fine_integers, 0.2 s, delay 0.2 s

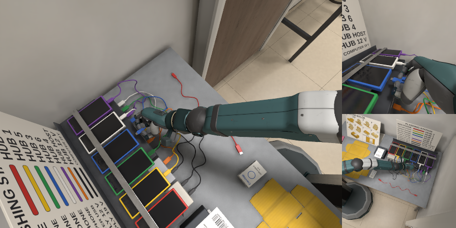R 688 518 117, 7 67 -74, 100 -7 2, 2, tips 18 34 107, 19 57 108, 6 46 62. Base. Camera 497 501 719, 27 -16 -95, -64 -77 -5
68772,51840,11688,-18635,-17480,-7439,210,1801,3439,10654,1882,5729,10838,623,4569,6238,0,0,0

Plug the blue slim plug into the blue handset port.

68848,52620,11511,-18577,-18129,-6912,0,1868,4361,10159,2011,4838,10295,625,4567,6248,-3,0,2
